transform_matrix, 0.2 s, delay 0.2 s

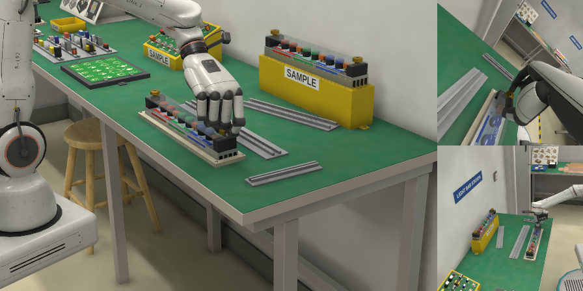R 477 -210 63, -6 -5 -100, -22 -97 7, 7, tips 24 47 154, 26 86 156, 9 64 89, -15 61 79, -31 60 72. Base. Camera -588 -1281 688, 64 66 -39, 71 -71 -3
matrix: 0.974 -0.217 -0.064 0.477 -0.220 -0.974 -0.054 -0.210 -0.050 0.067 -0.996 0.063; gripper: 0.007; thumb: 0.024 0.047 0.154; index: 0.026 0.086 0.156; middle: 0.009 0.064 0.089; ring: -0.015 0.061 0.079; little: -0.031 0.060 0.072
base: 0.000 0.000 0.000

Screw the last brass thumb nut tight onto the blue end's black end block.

matrix: 0.718 -0.690 -0.090 0.478 -0.694 -0.720 -0.018 -0.207 -0.052 0.075 -0.996 0.059; gripper: 0.000; thumb: 0.025 0.052 0.153; index: 0.026 0.079 0.154; little: -0.030 0.059 0.073
